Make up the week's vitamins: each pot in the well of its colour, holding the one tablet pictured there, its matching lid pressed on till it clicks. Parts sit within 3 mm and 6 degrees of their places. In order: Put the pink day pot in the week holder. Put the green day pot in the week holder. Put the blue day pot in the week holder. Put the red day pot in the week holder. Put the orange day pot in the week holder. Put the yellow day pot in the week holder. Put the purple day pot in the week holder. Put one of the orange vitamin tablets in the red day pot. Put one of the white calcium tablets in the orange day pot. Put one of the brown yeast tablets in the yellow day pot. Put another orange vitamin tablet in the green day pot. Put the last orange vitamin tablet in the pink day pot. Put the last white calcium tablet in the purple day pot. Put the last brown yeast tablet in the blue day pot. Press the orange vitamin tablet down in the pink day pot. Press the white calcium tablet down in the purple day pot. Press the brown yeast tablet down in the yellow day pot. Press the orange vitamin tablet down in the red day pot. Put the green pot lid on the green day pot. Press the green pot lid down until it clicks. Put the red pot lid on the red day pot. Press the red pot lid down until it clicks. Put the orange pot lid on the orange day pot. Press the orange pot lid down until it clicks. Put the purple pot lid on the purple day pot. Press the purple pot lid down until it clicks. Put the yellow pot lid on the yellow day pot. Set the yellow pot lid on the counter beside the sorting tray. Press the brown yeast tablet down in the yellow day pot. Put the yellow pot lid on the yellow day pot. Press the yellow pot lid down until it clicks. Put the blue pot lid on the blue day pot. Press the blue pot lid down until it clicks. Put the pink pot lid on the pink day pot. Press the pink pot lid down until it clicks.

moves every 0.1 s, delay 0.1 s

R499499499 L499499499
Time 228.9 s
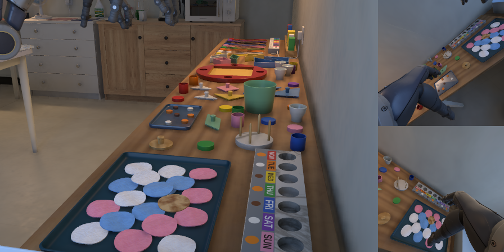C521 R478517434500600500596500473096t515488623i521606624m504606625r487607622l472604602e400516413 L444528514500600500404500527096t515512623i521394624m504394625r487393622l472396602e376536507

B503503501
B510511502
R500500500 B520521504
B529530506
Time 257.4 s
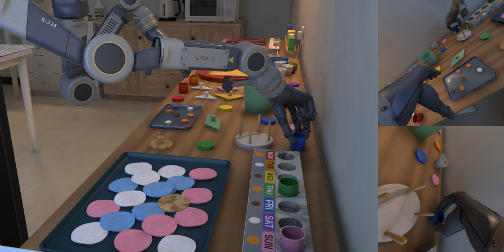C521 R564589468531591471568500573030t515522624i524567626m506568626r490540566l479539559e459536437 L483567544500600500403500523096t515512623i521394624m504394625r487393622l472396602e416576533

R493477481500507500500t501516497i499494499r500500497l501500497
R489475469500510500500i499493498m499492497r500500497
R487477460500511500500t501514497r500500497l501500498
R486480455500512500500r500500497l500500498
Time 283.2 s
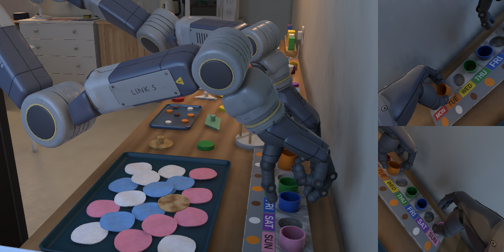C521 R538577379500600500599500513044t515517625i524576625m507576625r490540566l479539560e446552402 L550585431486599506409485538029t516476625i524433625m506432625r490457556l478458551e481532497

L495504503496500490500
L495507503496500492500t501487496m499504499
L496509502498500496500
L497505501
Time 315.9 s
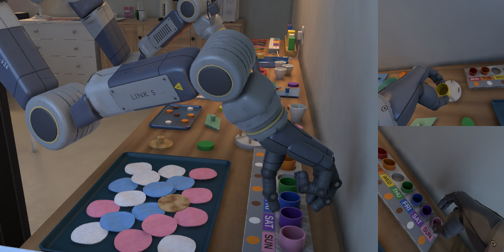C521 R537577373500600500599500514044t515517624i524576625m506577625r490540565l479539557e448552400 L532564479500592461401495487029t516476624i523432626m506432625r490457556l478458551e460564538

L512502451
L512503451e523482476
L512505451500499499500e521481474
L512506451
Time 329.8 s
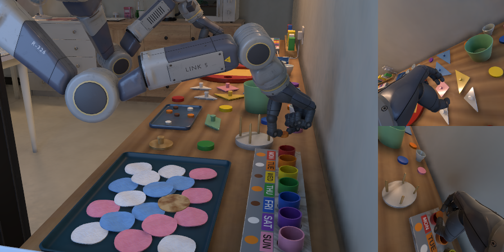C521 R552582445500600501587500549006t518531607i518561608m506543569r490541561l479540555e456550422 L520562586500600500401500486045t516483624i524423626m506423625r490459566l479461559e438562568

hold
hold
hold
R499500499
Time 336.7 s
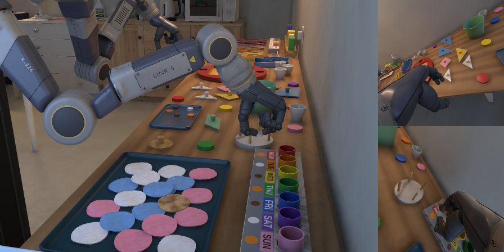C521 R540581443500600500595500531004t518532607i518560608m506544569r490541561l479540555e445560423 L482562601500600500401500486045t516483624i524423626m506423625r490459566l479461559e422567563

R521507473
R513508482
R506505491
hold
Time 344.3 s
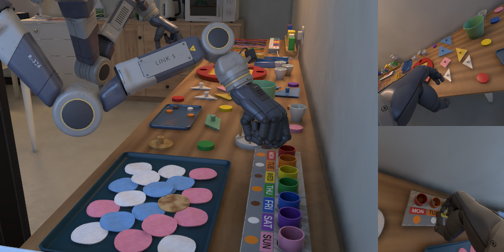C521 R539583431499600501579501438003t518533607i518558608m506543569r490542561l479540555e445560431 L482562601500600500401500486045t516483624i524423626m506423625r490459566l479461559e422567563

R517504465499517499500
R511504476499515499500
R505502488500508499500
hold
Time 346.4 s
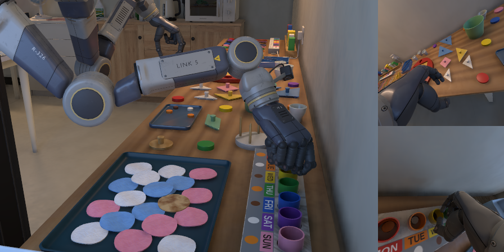C521 R546588416500600499562499422006t517531606i518560608m506544568r490541560l478540555e452554428 L482562601500600500401500486045t516483624i524423626m506423625r490459566l479461559e422567563

R492486516501486500500t500495500m500500504r500499503l501499504
R488490524501482500500m500500505r500498503
R486492528500481500500i500501500r500499503
R486493531500482500500m500500502l500500501
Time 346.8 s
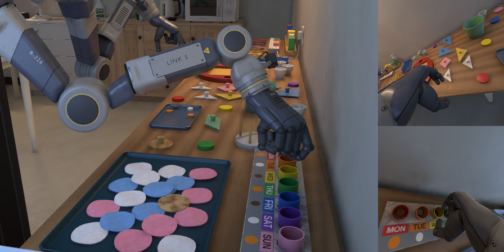C521 R543582423500600500577500436015t517526606i518568608m506543572r490540563l479539558e449557428 L482562601500600500401500486045t516483624i524423626m506423625r490459566l479461559e422567563

R485495534500482500500l500500501
R484496536500482500500r500500501
R483496536500482500500
R483496538501482500500
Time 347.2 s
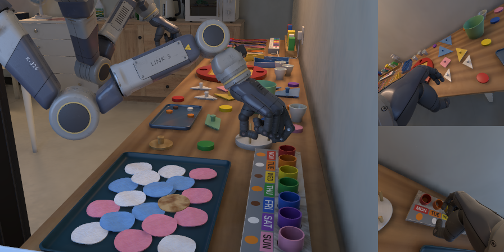C521 R537580438501600500592499460015t517526606i518568608m506543574r490540565l479539559e443561430 L482562601500600500401500486045t516483624i524423626m506423625r490459566l479461559e422567563

R483497538501482500500
R483498539500482501500
R482498539500482501500
R482499539500482500500
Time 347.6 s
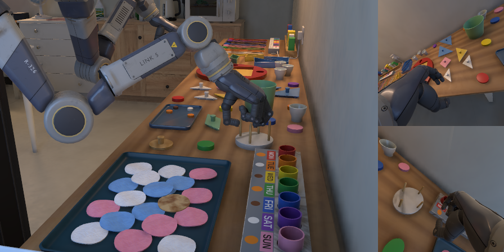C521 R530579456500600500599500487015t517526606i518568608m506543574r490540566l479539559e439564432 L482562601500600500401500486045t516483624i524423626m506423625r490459566l479461559e422567563

R482499539501482500500
R482499540501482500500
R482500540500482500500
R482501539500482500500
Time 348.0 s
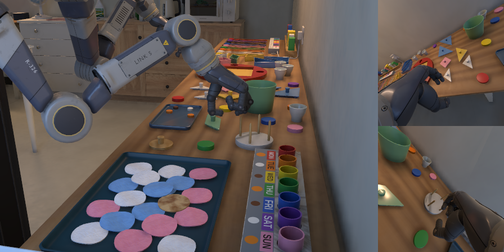C521 R522579474500600500599500515015t517526606i518568608m506543574r490540566l479539559e437565434 L482562601500600500401500486045t516483624i524423626m506423625r490459566l479461559e422567563

R482501539501482500500
R483502539501482500500
R483503538500482500500
R483503538500482500500
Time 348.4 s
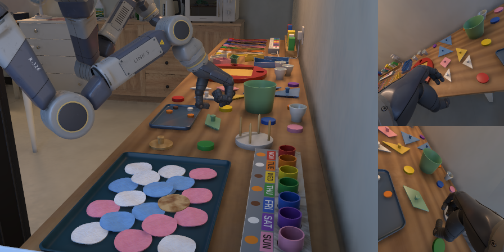C521 R515580492500600500591500542015t517526606i518568608m506543574r490540566l479539559e437564437 L482562601500600500401500486045t516483624i524423626m506423625r490459566l479461559e422567563

R483504537501482500500
R483505535501482500500
R485506534501482500500
R486508532501482500500
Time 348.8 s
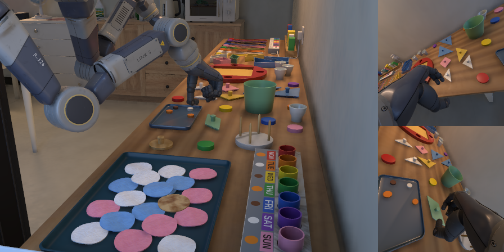C521 R508582509500600500575500566015t517526606i518568608m506543574r490540566l479539559e439562441 L482562601500600500401500486045t516483624i524423626m506423625r490459566l479461559e422567563

R486509529500482500500
R489512523500483500500
R492515516501484500500
R495512509501488500500
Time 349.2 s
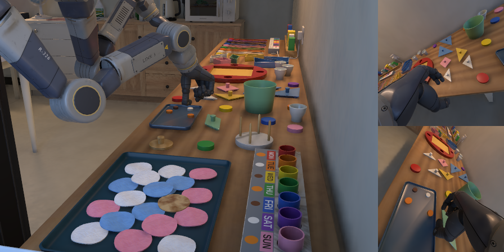C521 R503587522500600499555501584015t517526606i518568608m506543574r490540566l479539559e441559445 L482562601500600500401500486045t516483624i524423626m506423625r490459566l479461559e422567563

R497505503
hold
hold
hold
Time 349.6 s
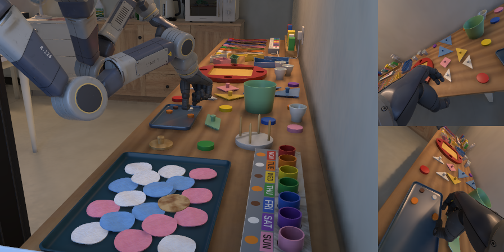C521 R501590525500600500545500589015t517526606i518568608m506543574r490540566l479539559e442559446 L482562601500600500401500486045t516483624i524423626m506423625r490459566l479461559e422567563

R499508499
R499516499
R498515499
R499510499t500504500i500496500
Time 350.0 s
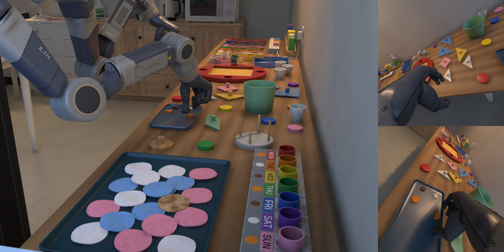C521 R502593525500600500546500589015t517526606i518568608m506543574r490540566l479539559e441560445 L482562601500600500401500486045t516483624i524423626m506423625r490459566l479461559e422567563

R499506499t500505500i500495500
Ri500495500
Ri500495500
Rt500501500i501495500
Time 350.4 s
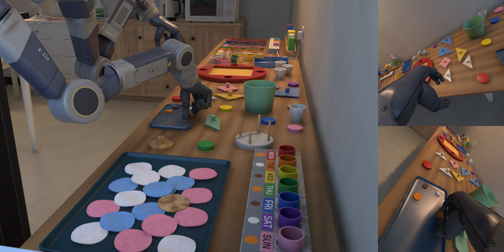C521 R501597525500600500546500589008t518530606i518564608m506543574r490540566l479539559e440560445 L482562601500600500401500486045t516483624i524423626m506423625r490459566l479461559e422567563

Rt500498500i500499499
Rt500500499i500498498m500500499r500500499l500500499
R499500499i500499499m500500497r500500498l500500498
R499499499t500503499i500498500r500500497l500500497
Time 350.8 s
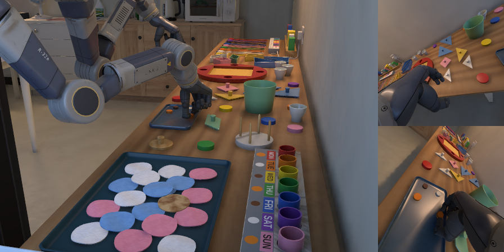C521 R501597525500600500546500589008t517529606i518561608m507543574r490540566l479539559e440560445 L482562601500600500401500486045t516483624i524423626m506423625r490459566l479461559e422567563

R500492498m500500497
R501484494500502500500m500500497r500501498l500501498
R506479482500505500500i500497499
R511479468500506500500r499501498
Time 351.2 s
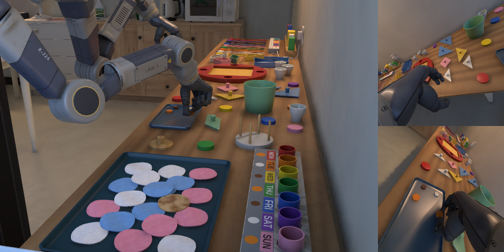C521 R502594524500600500547500588006t517531606i518561608m507544569r491540562l478539556e440560445 L482562601500600500401500486045t516483624i524423626m506423625r490459566l479461559e422567563

R514482458500507500500
R515486454500507500500
R517488453500507500500
R517489452500506500500
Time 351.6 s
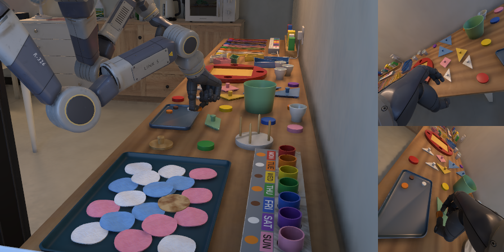C521 R508586507500600500556500583006t517531606i518561608m507543568r490541561l478540555e440562438 L482562601500600500401500486045t516483624i524423626m506423625r490459566l479461559e422567563

R517490452500506500500
R517492452499506500500
R517493451499506500500
R517493451500506500500
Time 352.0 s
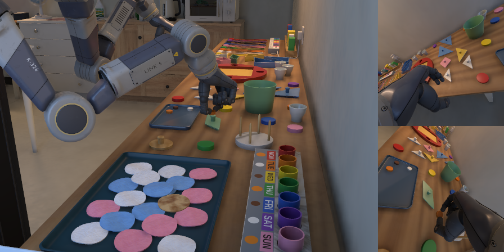C521 R516582485500600500564500577006t517531606i518561608m507543568r490541561l478540555e440563431 L482562601500600500401500486045t516483624i524423626m506423625r490459566l479461559e422567563

R517493452500506500500
R517494452500506500500
R517495451500506500500
R517496451499506500500
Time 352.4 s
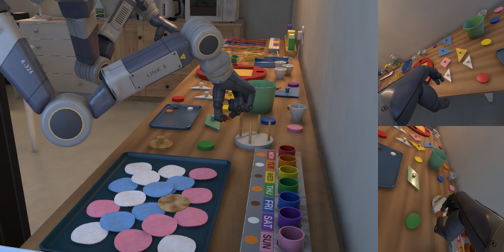C521 R524579464500600501571500571006t517531606i518561608m507543568r490541561l478540555e441563425 L482562601500600500401500486045t516483624i524423626m506423625r490459566l479461559e422567563

R517497451499506500500
R517497451500506500500
R517498451500506500500
R517499451500506499500
